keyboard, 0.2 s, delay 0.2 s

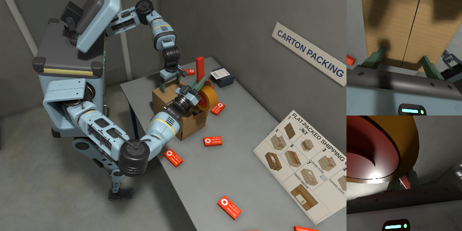R 143 667 794, 63 -44 64, -59 26 76, 22. L 6 860 947, 0 100 0, -78 0 -63, 95. Base. Camera 1066, 2 76 65, 100 -2 0

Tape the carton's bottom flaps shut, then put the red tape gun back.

R> a10 f4 w13 k3 l2 x22
